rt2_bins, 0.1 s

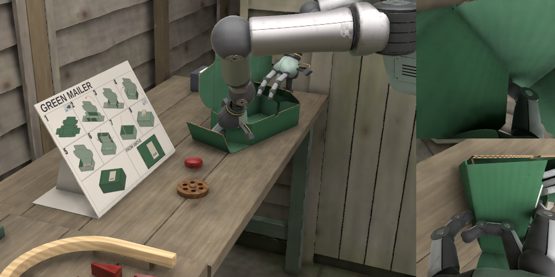R 572 -112 75, 5 47 -88, 7 88 47, 0, tips 0 -32 143, 23 70 145, 0 -22 96, -23 71 146. L 609 124 10, 50 -33 -80, 34 92 -18, 0, tips 0 12 129, 23 -85 142, 0 -4 130, -23 -77 145. Base. Camera -391 1446 702, 58 -72 -39, -78 -63 1

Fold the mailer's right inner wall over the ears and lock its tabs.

0 127 127 129 144 128 130 254 128 128 128 128 130 128 128 128 128 128 131 127 128 128 128 128 128 128 254 128 128 128 128 128 128 128 128 128 128 128 128 128 128 128
